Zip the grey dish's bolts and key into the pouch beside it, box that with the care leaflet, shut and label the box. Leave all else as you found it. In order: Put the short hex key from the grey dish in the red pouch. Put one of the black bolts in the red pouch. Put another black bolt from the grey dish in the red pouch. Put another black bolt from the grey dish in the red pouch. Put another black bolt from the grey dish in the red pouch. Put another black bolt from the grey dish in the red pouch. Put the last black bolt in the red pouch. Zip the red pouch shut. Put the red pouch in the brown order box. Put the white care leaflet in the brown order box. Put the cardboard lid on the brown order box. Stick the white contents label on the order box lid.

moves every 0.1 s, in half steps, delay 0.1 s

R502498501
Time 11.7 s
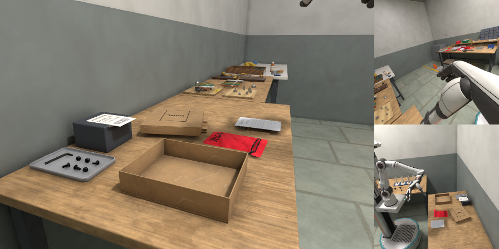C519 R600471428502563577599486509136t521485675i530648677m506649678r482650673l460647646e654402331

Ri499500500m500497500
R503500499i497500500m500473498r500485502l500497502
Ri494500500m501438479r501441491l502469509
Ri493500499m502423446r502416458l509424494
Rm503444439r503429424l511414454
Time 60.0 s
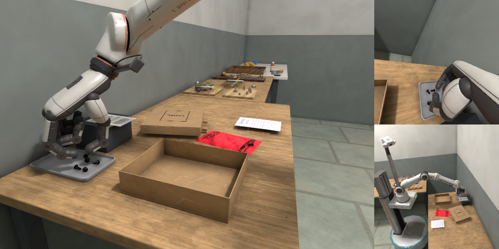C519 R442563375504600502414504449003t525549655i525585657m509562605r486557594l470556585e553455359

R507514495499508502500
R512528488499514502500
R512530488499512502500
R507520495499508502500
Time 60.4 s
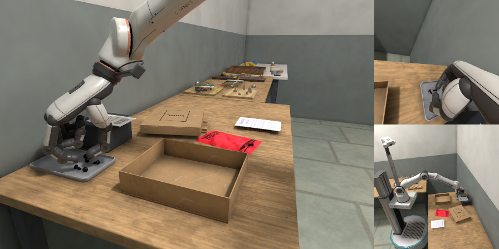C519 R443567374503600501411503455003t525549655i525585657m509562605r486557594l470556585e554453358

R504516497
R503514499
R503508499
hold
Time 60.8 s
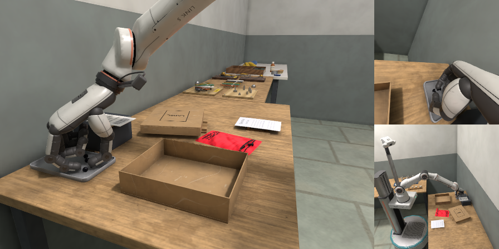C519 R443570373502600501409502458002t525549655i526583656m509562605r486557594l470556585e553454358

Ri499502501
hold
Rt500503500i500499501
Rt500505500i500497501
R504502500
Rt500504500i500497501
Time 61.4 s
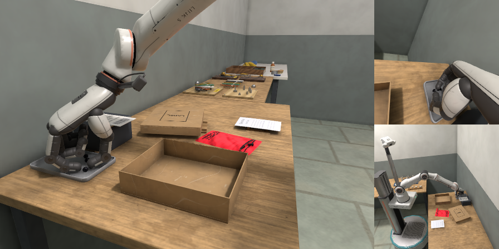C519 R443570373502600501410502458000t525552655i526581655m509562605r486557594l470556585e553454358

Rt500503500i500497501
Rt500503500i501495500
Rt500504500i501495500
Rt500504500i501495500
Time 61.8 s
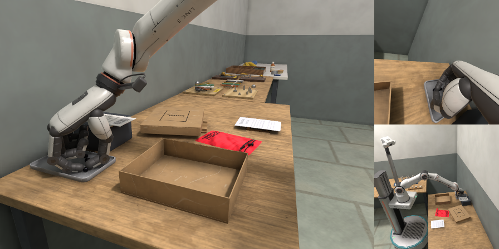C519 R443571373503600501410503457000t525556655i526577657m509562605r486557594l470556585e553454358

R502500501t500501499i500499499
Rt500503497i500497497m500500496r500500496l500501497
Rl501501496
Rt501503498m500500495r500500496
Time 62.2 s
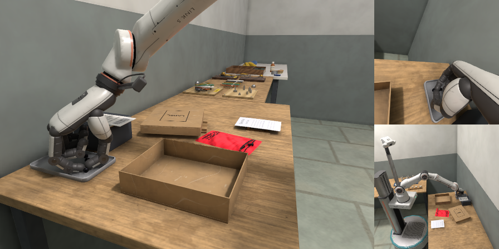C519 R443571373503600501410503457000t524556654i526577656m509562603r486557592l470556583e553454358

Rm500500495r500500496l501501496
R504500500r500500496
Rm500500496r500501496l500501497
Rm500500496r500501496l500501497
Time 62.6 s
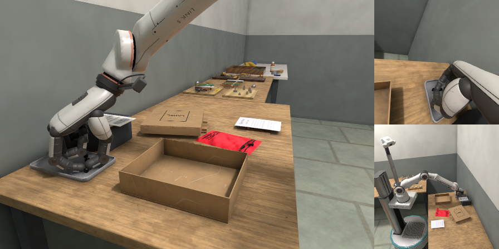C519 R443571373502600501410503457000t525556654i526577656m509562598r486557587l470557578e553454358

R502500501
Rm500500496r499501496l500501497
Rm500500496l500501497
hold
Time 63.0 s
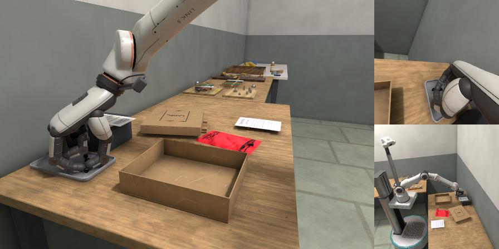C519 R443571373503600501410503457000t525556654i526576656m509562593r486559582l469559575e553454358

Rm500501497r500502498l500501498
hold
hold
R502490501
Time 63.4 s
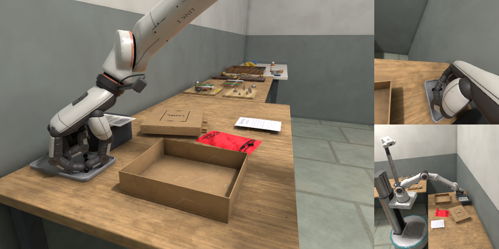C519 R443571373503600501410503457000t525556654i526576656m509563589r486560580l469560572e553454358

R503476499501500498500
R504454500501502498500
R507438503499504497500
R523440509497514492500
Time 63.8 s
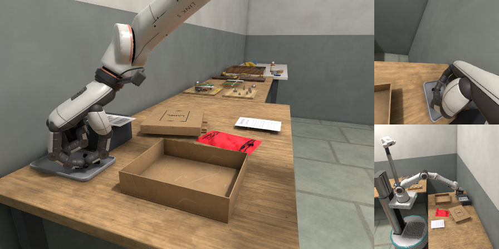C519 R444565373504600501409504458000t525556654i526576656m509563589r486560580l469560572e555449357

R539454516494524484500
R547466518493530481500
R548472521493532481500
R549480519493532481500
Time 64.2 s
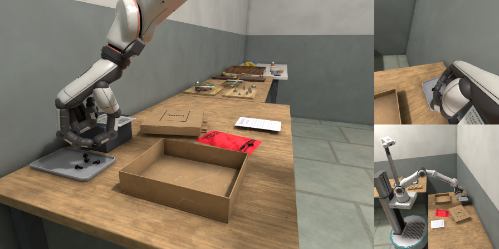C519 R452556376514599495404512476000t525556654i526576656m509563589r486560580l469560572e560441357

R549484519493532481500
R548486516496532480500
R547486518498532481500
R547488518499534484500
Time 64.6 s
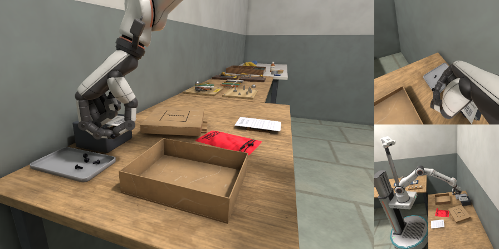C519 R463552379525596486403525499000t525556654i526576656m509563589r486560580l469560572e565435356

R549488519499534484500
R549490519499534484500
R549492519501534485500
R548494516501532485500
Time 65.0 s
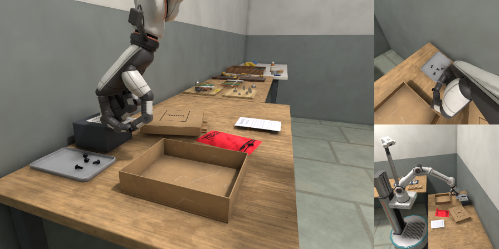C519 R473550383530593477409535524000t525556654i526576656m509563589r486560580l469560572e569430356

R549494517501534485500
R549494517502534486500
R549494517504534487500
R551496518506534487500
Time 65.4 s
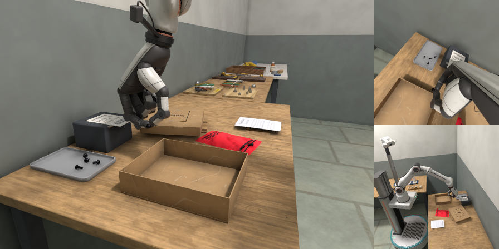C519 R484549386532590469423543546000t525556654i526576656m509563589r486560580l469560572e574425355

R551498518506534487500
R549498517507534490500
R552498516507536490500
R552500516507534490500
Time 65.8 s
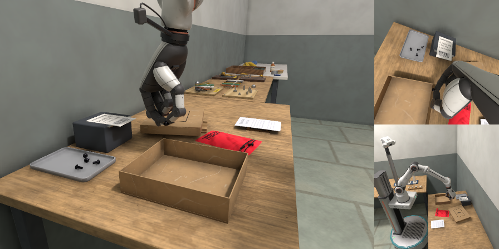C519 R495548389529589464442546567000t525556654i526576656m509563589r486560580l469560572e579421353

R552502516510534489500
R552502516511534490500
R553502514512534493500
R555502515512534493500
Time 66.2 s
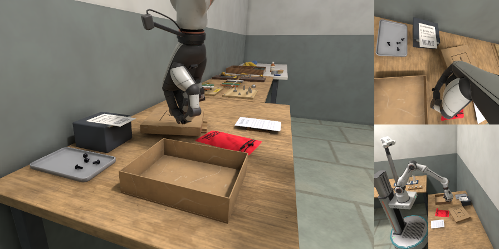C519 R505549392525590463465544583000t525556654i526576656m509563589r486560580l469560572e583417352

R555504515514534494500
R555506515516532494500
R556506513516532494500
R557506514515532496500
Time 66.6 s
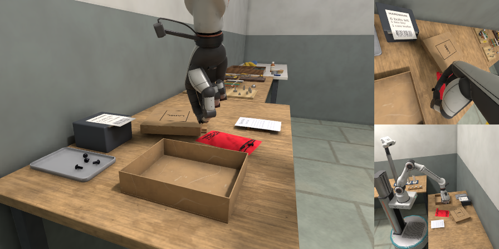C519 R517550396519592467489536593000t525556654i526576656m509563589r486560580l469560572e587414350

R557510514517532497500
R559512515519532498500
R560512513521532499500
R560514513521530499500
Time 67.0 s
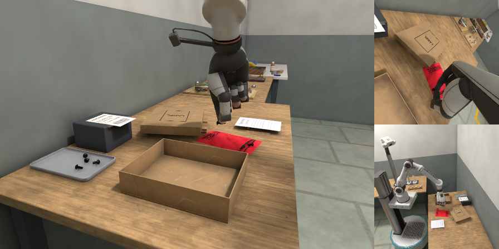C519 R529553400512596475514523596000t525556654i526576656m509563589r486560580l469560572e590412348

R560516513521530499500
R563520512522530500500
R565522513524528501500
R566528514526528501500
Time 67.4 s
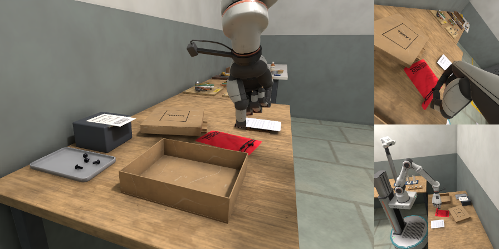C519 R542556403507599488535508593000t525556654i526576656m509563589r486560580l469560572e591411347

R566532514526528501500
R558532512521522501500
R545526508517516502500
R527516504512510499500
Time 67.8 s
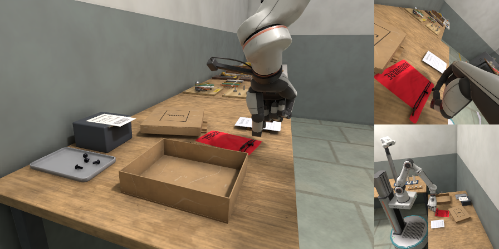C519 R555563407504600504552494585000t525556654i526576656m509563589r486560580l469560572e588413349

R511504501
hold
hold
hold
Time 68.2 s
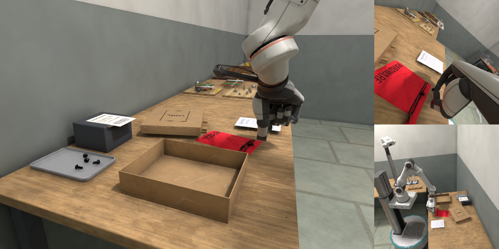C519 R557564408505600508554491584000t525556654i526576656m509563589r486560580l469560572e587414349

hold
R496518498500504500500
R490534497500506500500
R491532500500504500500
R495520502499502502500
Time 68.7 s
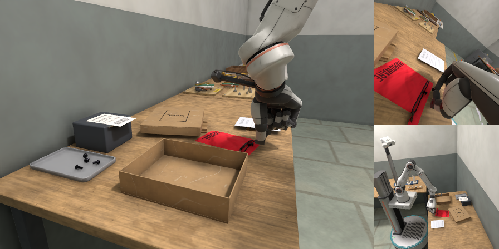C519 R556569407506600508556491582000t525556654i526576656m509563589r486560580l469560572e582418351

R490510506
R486502511
R486498511
R486498511
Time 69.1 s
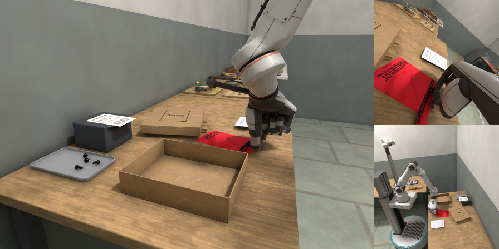C519 R553571409505600507557491582000t525556654i526576656m509563589r486560580l469560572e580419352

R486498511
R487498509500500500500
hold
R499498502
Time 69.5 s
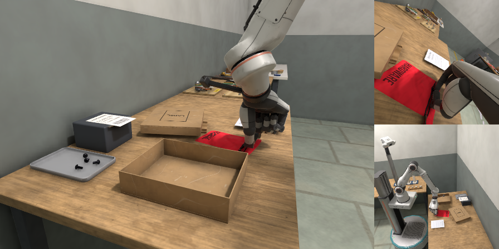C519 R550571411505600507557491582000t525556654i526576656m509563589r486560580l469560572e579420353

hold
hold
Rm500501500r499501499
Rt500501499i500499499m500500503r500500502l501499502
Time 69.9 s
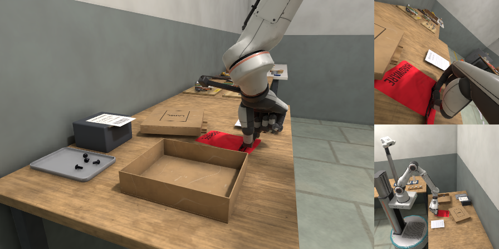C519 R550571411505600507557491582000t525556654i526576656m509563589r486560580l469560572e579420353

Rt500497500i500504500m500500506r500496505l501499504
Rt500494501i499507501m499498513r500497508l502495508
Rt500493501i499507501m499499508l501497509
Rr500500504
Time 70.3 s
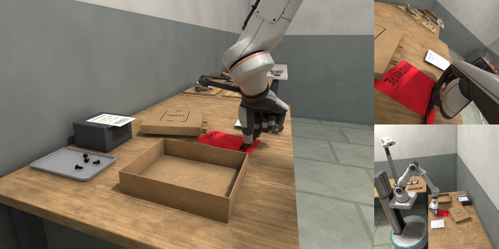C519 R550571411505600507557491582000t525553654i526582656m509562599r486557586l470556578e579420353

Rm500500503r500500503l500501504
Rm500500503r500500503l500500503
Rm500500503r500500503
Rm500500503r500500503
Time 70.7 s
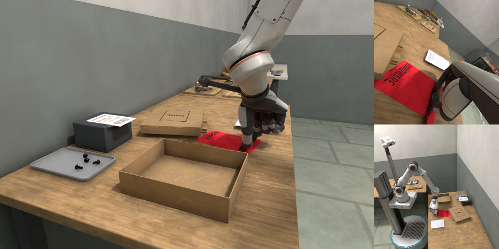C519 R550571411505600507557491582003t524549655i525584657m509561603r486557591l469556584e579420353

Rr500500503
R502496501
R502494501
hold
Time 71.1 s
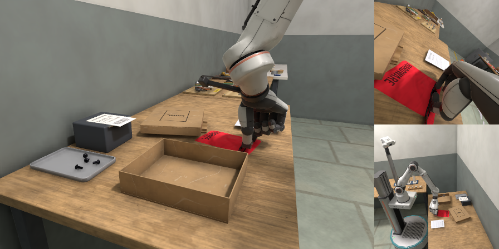C519 R550571411505600507557491582003t525549655i525585657m509561605r486557594l469556585e579420353

R501498498
R501498498
hold
hold
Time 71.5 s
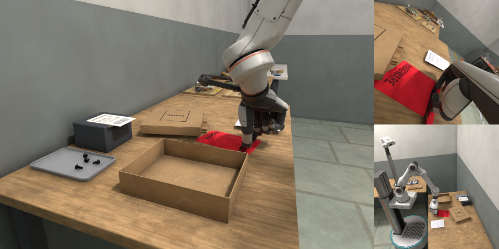C519 R550570411505600507557491582003t525549655i525585657m509561605r486557594l469556585e579420353

R505482498
R504464497
R493446497496496500500
R480438495489490499500
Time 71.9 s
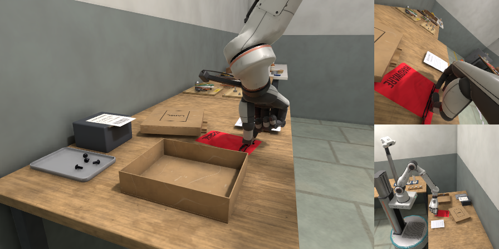C519 R550565411505600507557492582003t525549655i525585657m509561605r486557594l469556585e584416350

R461444494483484498500
R442458492477476498500
R434470490474472499500
R437476492476472499500
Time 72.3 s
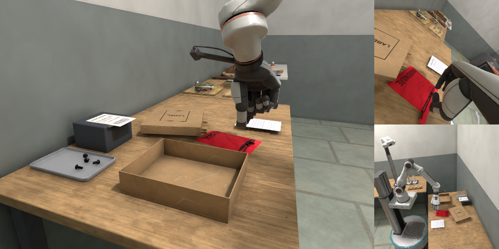C519 R539554409506600493544503590003t525549655i525585657m509561605r486557594l469556585e588413349

R442480492478472500500
R442484492477470502500
R442486492477468502500
R444488491479468501500
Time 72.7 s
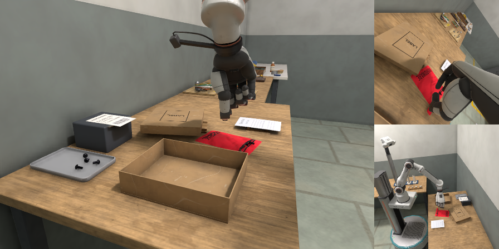C519 R526550406510597478523520595003t525549655i525585657m509561605r486557594l469556585e587414351

R444490491482468505500
R444492491482468505500
R447494490484468506500
R445496489486466506500
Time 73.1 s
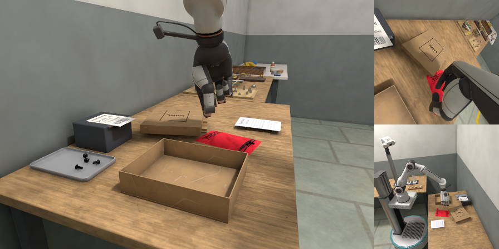C519 R513548403516593467499533594003t525549655i525585657m509561605r486557594l469556585e583417353

R447496490486466506500
R450496489486466506500
R450498489489466508500
R450500489490466511500
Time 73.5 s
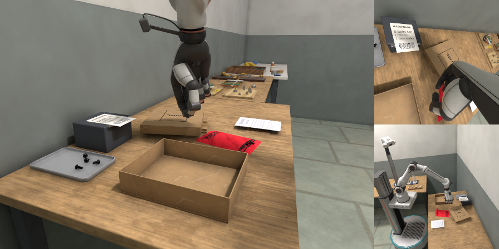C519 R502547401522590463473542587003t525549655i525585657m509561605r486557594l469556585e579421355

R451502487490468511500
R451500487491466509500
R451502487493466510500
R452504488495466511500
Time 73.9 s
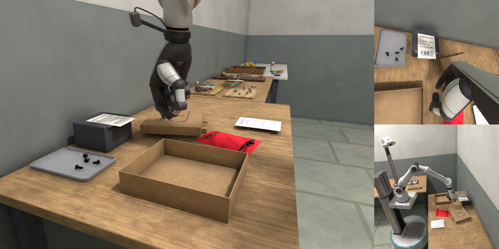C519 R490548398527589464449545573003t525549655i525585657m509561605r486557594l469556585e574426357

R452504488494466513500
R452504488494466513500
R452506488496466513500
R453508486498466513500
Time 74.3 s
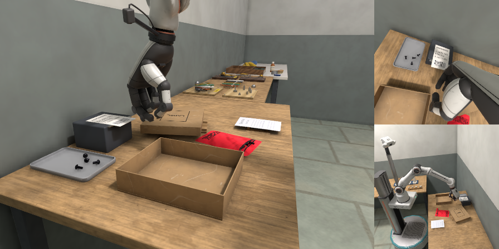C519 R479549396529590468428543555003t525549655i525585657m509561605r486557594l469556585e570431359

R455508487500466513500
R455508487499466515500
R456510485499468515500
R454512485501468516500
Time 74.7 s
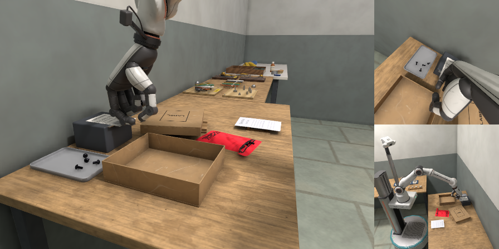C519 R469550394528593476412535533003t525549655i525585657m509561605r486557594l469556585e565437360

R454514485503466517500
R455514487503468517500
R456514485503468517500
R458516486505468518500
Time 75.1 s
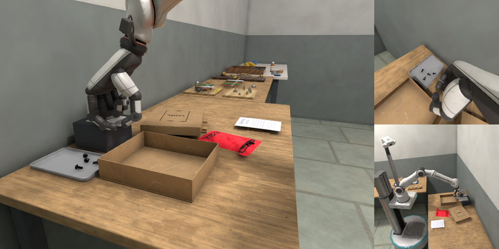C519 R458553391523596485403524509003t525549655i525585657m509561605r486557594l469556585e561443361

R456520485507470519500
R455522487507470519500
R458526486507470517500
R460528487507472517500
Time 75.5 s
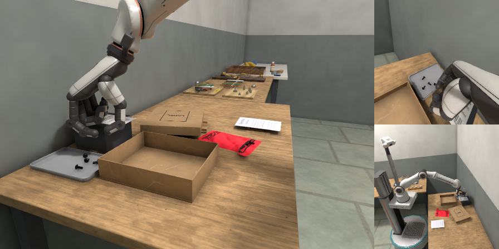C519 R447558389513599495402512486003t525549655i525585657m509561605r486557594l469556585e556451362

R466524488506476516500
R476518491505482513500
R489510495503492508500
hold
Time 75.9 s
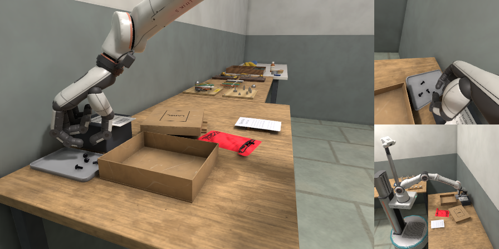C519 R439562387504600501405504470003t525549655i525585657m509561605r486557594l469556585e554456362

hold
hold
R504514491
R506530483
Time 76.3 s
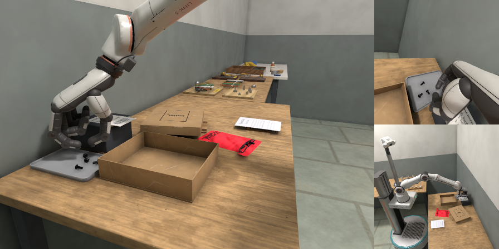C519 R439563387503600501405503470003t525549655i525585657m509561605r486557594l469556585e554456362

R507532486
R505522494
R502516496
R502514496
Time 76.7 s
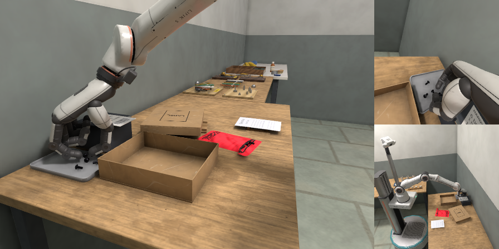C519 R440569384503600501405504470003t525549655i525585657m509561605r486557594l469556585e553458361

R503508499
hold
hold
Rt500505500i500496501
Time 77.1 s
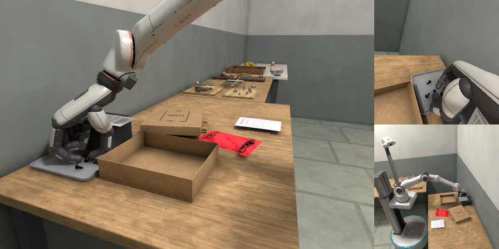C519 R439571384503600501405503470003t525549655i526584656m509561605r486557594l469556585e552459361

hold
Ri501495500
Rt500503500i501495500
Rt500503500i501495500
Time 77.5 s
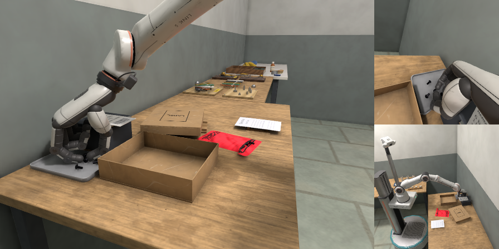C519 R439571384503600501405503470000t525553655i526580657m509561605r486557594l469556585e552459361

Rt500500499i499500500l501500499
Rt501502497i500498498m500501497r500500497l501500497
Rt500505498i500495498m500500495r500500496l501501496
Rt500504499r500500496
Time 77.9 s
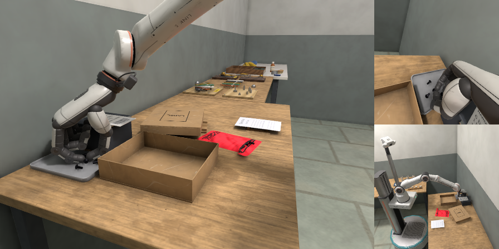C519 R440571384503600501405504470000t525555653i526577655m509562603r486557592l470556583e552459361

Ri500497500m500500495r500500496l501501496
Rm500500496r500500496
Rt501504498i501497498m500500496r500500496l500501497
Rm500500496r500501496l500501497
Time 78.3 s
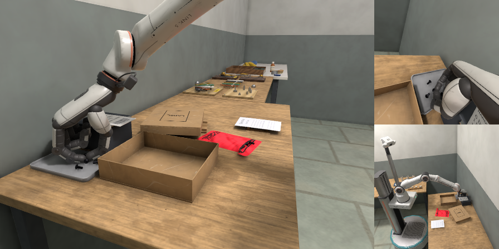C519 R440571384503600501405503470000t524555654i526576656m509562597r486557587l470557579e552459361

Rm500500496r500501496l500501497
R502494501m500500496r500501496l500501497
R502482501500498500500m500501496r499501496l500501497
R504464502
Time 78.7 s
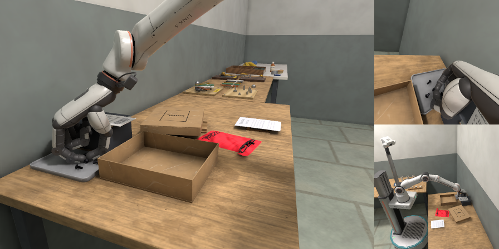C519 R440571384504600501405504470000t525556654i527576656m509562592r486558583l470558575e553458361

R508444502499502497500
R516436503496510494500m500501498r500502499l500500499
R534446508494520488500
R548462512492528485500
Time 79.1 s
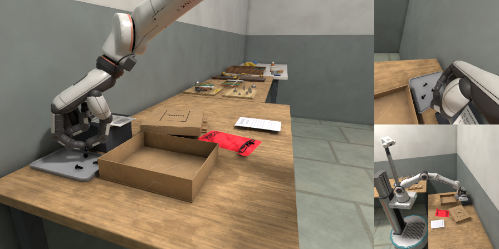C519 R442560384506600499403506475000t525556654i527576656m509563589r486560580l469559573e556449360

R551470513491532482500
R550476515492534480500
R549482514493532481500
R551486513493532483500
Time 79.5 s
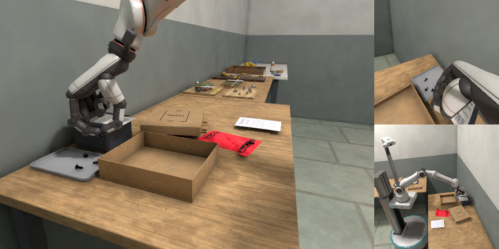C519 R453554387517598489402517498000t525556654i527576656m509564589r486560580l469559573e561441360

R552486512493534483500
R552486512495534482500
R552488512497534483500
R551490513499534484500
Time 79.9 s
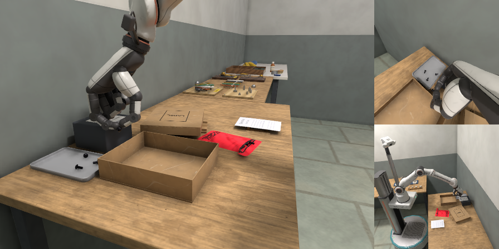C519 R465551388525595479407529522000t525556654i527576656m509564589r486560580l469559573e566435359

R551492513499534484500
R551492513498534486500
R552494512500534487500
R552494512502534486500
